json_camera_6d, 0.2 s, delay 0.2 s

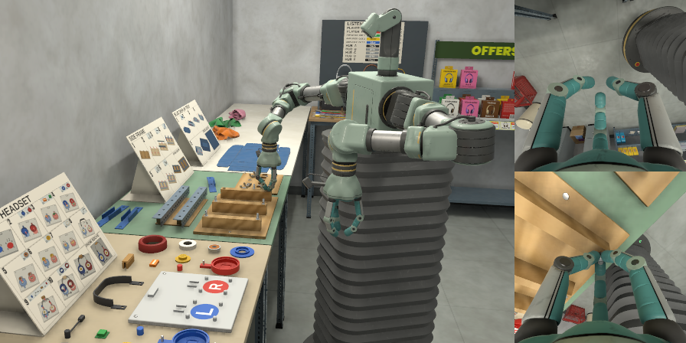R 45 61 2030, -1 96 29, 100 3 -4, 3, tips 0 -9 146, 9 5 146, -8 5 146. L 211 147 1301, -1 96 29, -20 -29 94, 21, tips 0 19 146, 16 -9 147, -16 -9 147. Base. Camera 702, 1 -96 -29
{"right": {"position": [0.045, 0.061, 2.030], "rotation": [0.044, -0.287, 0.957, 0.999, 0.027, -0.038], "gripper": 0.003, "thumb": [0.000, -0.009, 0.146], "index": [0.009, 0.005, 0.146], "middle": [-0.008, 0.005, 0.146]}, "left": {"position": [0.211, 0.147, 1.301], "rotation": [-0.979, 0.048, -0.196, -0.202, -0.285, 0.937], "gripper": 0.021, "thumb": [0.000, 0.019, 0.146], "index": [0.016, -0.009, 0.147], "middle": [-0.016, -0.009, 0.147]}, "base": [0.000, 0.000, 0.000]}

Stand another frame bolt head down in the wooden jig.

{"right": {"position": [0.045, 0.065, 2.030], "rotation": [0.043, -0.287, 0.957, 0.999, 0.028, -0.037], "gripper": 0.011, "thumb": [0.000, -0.013, 0.146], "index": [0.012, 0.008, 0.146], "middle": [-0.012, 0.007, 0.146]}, "left": {"position": [0.211, 0.147, 1.300], "rotation": [-0.979, 0.049, -0.196, -0.202, -0.285, 0.937], "gripper": 0.021, "thumb": [0.000, 0.019, 0.147], "index": [0.016, -0.009, 0.147], "middle": [-0.016, -0.009, 0.147]}, "base": [0.000, 0.000, 0.000]}
